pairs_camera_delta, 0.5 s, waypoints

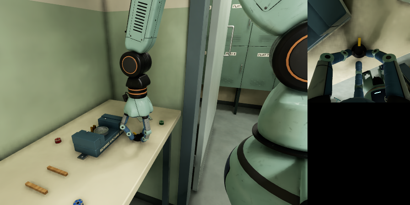R -48 116 603, 1 93 38, 100 -5 8, 34, tips 0 -27 146, 22 15 146, -18 10 145. Base. Camera 356, -1 -93 -38

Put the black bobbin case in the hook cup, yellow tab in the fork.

position x=+0 y=-12 z=-5 grip=-15 thumb thumb_x=+0 thumb_y=+4 thumb_z=-2 index index_x=-2 index_y=-5 index_z=-2 middle middle_x=-1 middle_y=+1 middle_z=+0
